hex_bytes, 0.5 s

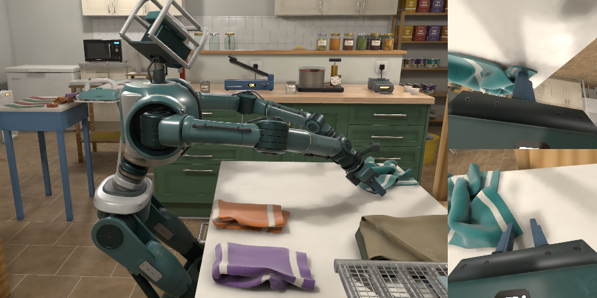R 497 494 1228, 70 70 15, 21 0 -98, 33. L 494 493 1503, 68 72 -14, 19 0 98, 0. Base. Camera 1312, 0 28 96, 100 0 0

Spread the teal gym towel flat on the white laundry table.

7328527347BA7F684BB448887D87957C28027C3FFF800800800
